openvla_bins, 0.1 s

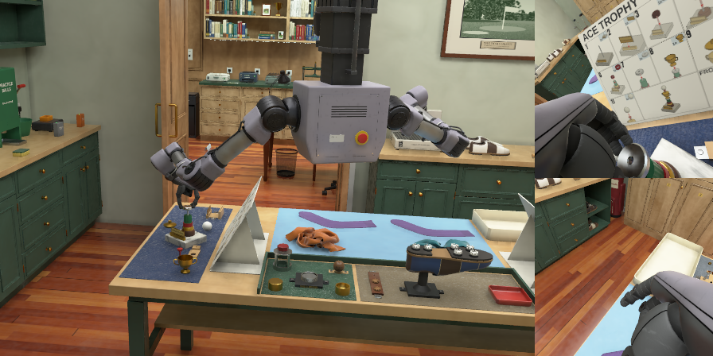R 671 -189 2495, -36 74 56, 93 28 23, 63, tips 15 -7 124, 25 99 126, 5 44 74, -11 40 66, -27 38 59. L -332 113 2282, -3 96 27, -91 9 -41, 34, tips 15 -18 125, 22 -69 126, 5 -66 125, -12 -43 56, -28 -40 50. Base. Camera 906, 3 -96 -27

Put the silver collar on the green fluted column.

128 128 128 128 128 128 167 128 128 128 128 128 128 128 128 128 128 128 128 128 128 128 128 128 129 129 128 128 51 128 128 128 128 128 128 128 128 128 128 128 128 128 128 128 128 128 128
